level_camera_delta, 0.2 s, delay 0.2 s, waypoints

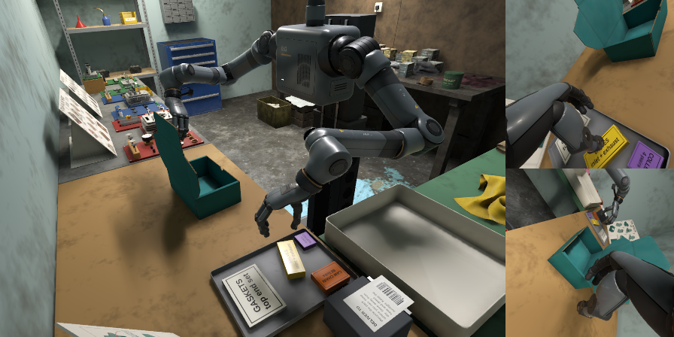R -312 432 1031, -28 94 -19, 56 0 -83, 42, tips 17 17 124, 26 76 125, 6 76 125, -15 76 121. L 46 495 563, -3 100 -5, 100 3 0, 55, tips 17 -11 123, 27 -82 125, 6 -83 125, -16 -82 121. Base. Camera 597, -2 50 86, 100 5 0

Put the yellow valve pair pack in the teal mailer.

R499501500500500500499t500500500i500500500m500501500r500500500 L525542472506480497502t500501500i500499500m500499500r500499500 B500500500
